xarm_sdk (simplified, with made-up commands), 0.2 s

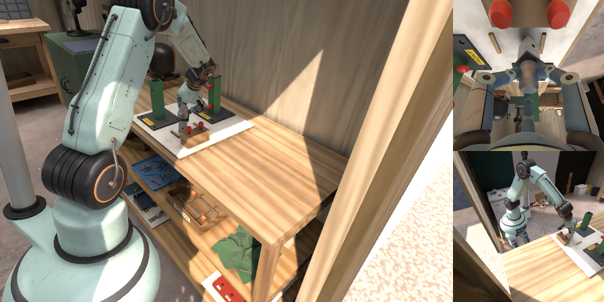R 515 211 125, 12 47 -87, -73 64 25, 27, tips 0 -22 146, 20 11 146, -18 10 145. Base. Camera -240 -460 630, 70 43 -57, 55 -84 5
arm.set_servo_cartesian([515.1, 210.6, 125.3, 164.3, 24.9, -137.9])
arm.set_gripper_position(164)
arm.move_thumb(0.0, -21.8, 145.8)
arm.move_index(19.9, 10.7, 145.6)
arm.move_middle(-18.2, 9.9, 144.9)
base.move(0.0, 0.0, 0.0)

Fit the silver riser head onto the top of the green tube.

arm.set_servo_cartesian([515.1, 210.6, 142.3, 164.3, 25.1, -137.9])
arm.set_gripper_position(72)
arm.move_thumb(0.0, -4.8, 137.8)
arm.move_index(-1.1, -1.3, 133.6)
arm.move_middle(0.8, -0.1, 134.9)
base.move(0.0, 0.1, 0.0)
